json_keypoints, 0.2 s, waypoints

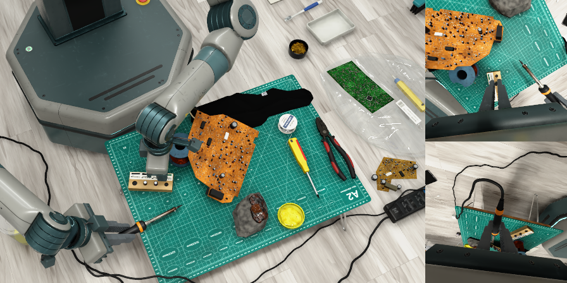R 640 -226 350, 1 55 -83, -100 2 0, 19. L 550 -75 357, -2 0 -100, 82 -57 -1, 8. Base. Camera 1090 -295 1584, -40 27 -88, 53 85 2
{"right": {"points": [638.2, -292.1, 449.8, 659.1, -226.2, 349.8, 620.0, -225.5, 349.7]}, "left": {"points": [552.3, -74.9, 476.5, 561.8, -83.1, 356.3, 538.5, -67.0, 356.7]}, "base": [0.0, 0.0, 0.000]}

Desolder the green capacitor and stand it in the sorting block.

{"right": {"points": [639.1, -294.8, 450.8, 650.9, -229.1, 350.6, 630.9, -228.6, 350.5]}, "left": {"points": [549.8, -80.5, 455.1, 557.7, -86.1, 335.1, 540.9, -74.6, 335.1]}, "base": [-0.1, 0.1, 0.000]}
